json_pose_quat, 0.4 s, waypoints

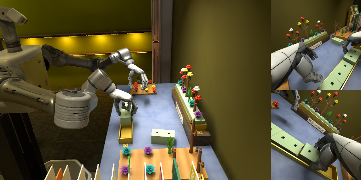R 569 -58 60, 2 -1 -100, 100 -2 2, 46, tips 13 19 134, 26 81 135, 7 81 135, -11 46 60. L 630 141 111, -9 -41 -91, -92 39 -9, 62, tips 12 -12 134, 25 -89 136, 7 -90 135, -11 -44 71. Base. Camera 640 -918 586, -2 91 -42, 100 0 -5
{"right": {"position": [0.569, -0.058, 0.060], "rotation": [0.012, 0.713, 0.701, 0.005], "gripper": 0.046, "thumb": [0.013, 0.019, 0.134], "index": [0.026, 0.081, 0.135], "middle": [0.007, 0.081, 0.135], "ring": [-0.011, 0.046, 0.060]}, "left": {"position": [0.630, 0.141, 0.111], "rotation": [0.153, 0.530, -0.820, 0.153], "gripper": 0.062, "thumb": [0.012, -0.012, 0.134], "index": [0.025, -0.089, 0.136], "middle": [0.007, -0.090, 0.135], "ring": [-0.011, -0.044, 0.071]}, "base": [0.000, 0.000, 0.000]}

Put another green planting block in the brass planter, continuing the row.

{"right": {"position": [0.570, -0.056, 0.040], "rotation": [0.005, 0.714, 0.701, -0.001], "gripper": 0.031, "thumb": [0.015, 0.037, 0.131], "index": [0.025, 0.073, 0.134], "middle": [0.007, 0.072, 0.133], "ring": [-0.011, 0.046, 0.061]}, "left": {"position": [0.630, 0.141, 0.112], "thumb": [0.013, -0.012, 0.134]}}
